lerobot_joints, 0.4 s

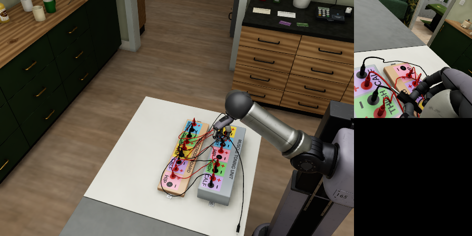R joints -2 119 35 111 -92 92 58, -69 -468 189, 36 20 -91, 50 -87 0, 0, tips 15 30 90, 15 47 92, 5 38 53, -8 36 47. Torso joints 822. Base. Camera 831 -344 1185, -67 -25 -69, -35 94 1
{"j1.pos": -2.0, "j2.pos": 118.6, "j3.pos": 34.7, "j4.pos": 110.5, "j5.pos": -92.1, "j6.pos": 92.3, "j7.pos": 58.3, "grip.pos": 0, "thumb_x.pos": 14.6, "thumb_y.pos": 29.9, "thumb_z.pos": 90.1, "index_x.pos": 15.4, "index_y.pos": 47.2, "index_z.pos": 92.0, "middle_x.pos": 5.1, "middle_y.pos": 37.8, "middle_z.pos": 53.0, "ring_x.pos": -8.2, "ring_y.pos": 35.7, "ring_z.pos": 47.0, "t1.pos": 821.8, "forward.pos": 0.0, "left.pos": 0.0, "turn_left.pos": 0.0}

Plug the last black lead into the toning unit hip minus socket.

{"j1.pos": 8.0, "j2.pos": 111.5, "j3.pos": 19.4, "j4.pos": 101.5, "j5.pos": -89.1, "j6.pos": 99.1, "j7.pos": 60.6, "grip.pos": 0, "thumb_x.pos": 19.0, "thumb_y.pos": 54.7, "thumb_z.pos": 71.9, "index_x.pos": 21.4, "index_y.pos": 23.1, "index_z.pos": 71.7, "middle_x.pos": 5.1, "middle_y.pos": 37.8, "middle_z.pos": 53.0, "ring_x.pos": -8.2, "ring_y.pos": 35.8, "ring_z.pos": 47.0, "t1.pos": 821.8, "forward.pos": 28.0, "left.pos": 8.1, "turn_left.pos": 0.4}
